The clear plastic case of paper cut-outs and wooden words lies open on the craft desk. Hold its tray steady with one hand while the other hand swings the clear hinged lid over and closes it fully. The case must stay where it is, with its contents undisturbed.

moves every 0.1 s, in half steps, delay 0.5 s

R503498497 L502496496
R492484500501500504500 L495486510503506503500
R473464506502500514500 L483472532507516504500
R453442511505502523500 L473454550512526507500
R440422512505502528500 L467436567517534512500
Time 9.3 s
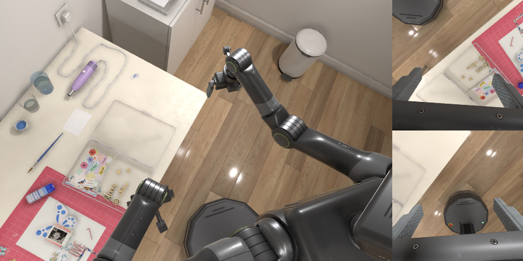C569 R566755378500600500595500531110e615723328 L502755272500600500405500469110e479670209

R436410508505502531500 L465422574518538513500
R433402502505502534500 L466414575519538515500e502476514
R434394496502500534500 L469406570519538518500e504468510
R437392491500500533500 L472400564519538518500e512446513
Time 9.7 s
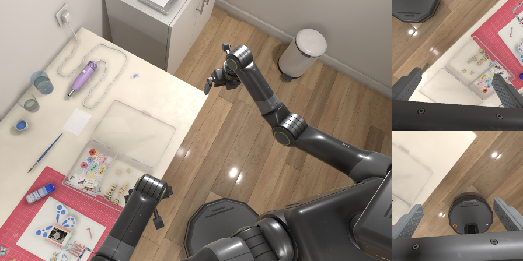C569 R559748380491600502595508530110e614719331 L498749279497600505402498480110e479665212

R441392487500500533500 L477394560521536519500e514456509
R447392481498500532500 L483392555521534522500e514460500
R448388474496498531500 L486388549521534522500
R453388470496498531500 L489384543521532522500
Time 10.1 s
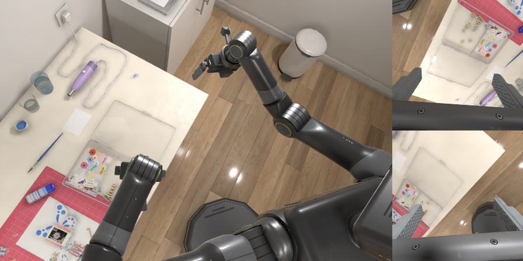C569 R541724381464593504589533530110e611708335 L489728298489597523402486512110e480657216

R457388466495498530500 L493384537519530523500
R462388462492496529500 L498382530519528526500
R467388456491494528500 L501378524519528526500
R470388454492494527500 L505376520519528526500
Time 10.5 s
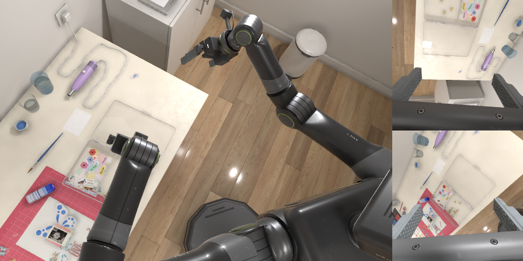C569 R530703377445584503580552529110e609696338 L485707310483591538410469532110e483646217

R473388448491494525500 L508376512520526528500
R478390444489494527500 L511376506520524528500
R482390440488492525500 L513378499519522529500
R488390437488490522500 L519376494520522530500
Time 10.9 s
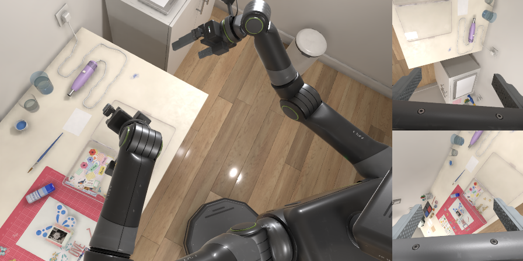C569 R520678369429570496566569528110e608685339 L484680318477580555427448545110e490636214

R492392436488492522500 L523376487520520530500
R495394433487490521500 L525378480519518532500
R500396429485488519500 L528380474519518532500
R504396428485490519500 L531382468519516532500
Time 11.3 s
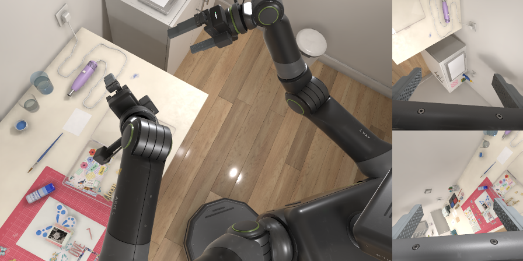C569 R514653357417554487551583524110e607673338 L485653320473566570450428548110e497629209

R507404428487490518500 L531390466517514530500
R511414432487488515500 L531402463517512527500
R510430444488490511500 L527420467516508523500
R509446456491492508500 L521440472512506519500
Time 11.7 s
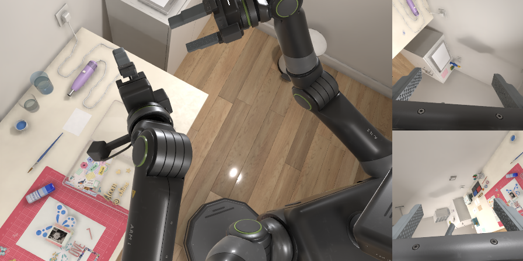C569 R512629343411539476536592518110e607662337 L490625316470548583476412542110e505624202

R508466473494494505500 L513462482507504513500
R506486489 L507484493
L506496500
hold
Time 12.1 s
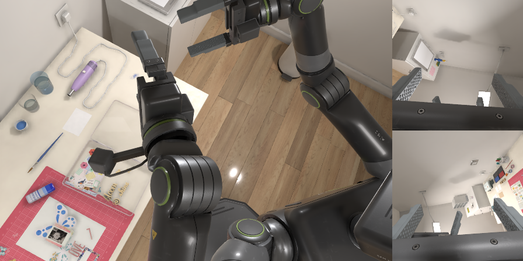C569 R513610328410527466524596511110e607653334 L496604309469530590499405532110e512623195

R506500497
hold
L506498495
L507496493
